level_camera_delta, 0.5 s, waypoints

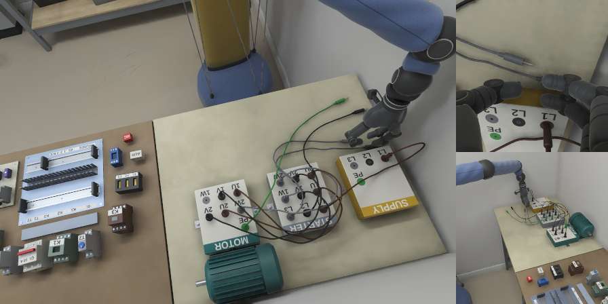R 363 805 363, -6 99 -15, 98 9 20, 25, tips 0 -24 159, 15 22 160, -15 23 160. Camera 846, -8 92 39, 100 9 0

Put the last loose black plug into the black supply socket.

R501534498499500500499t500499501i500500500m500500500
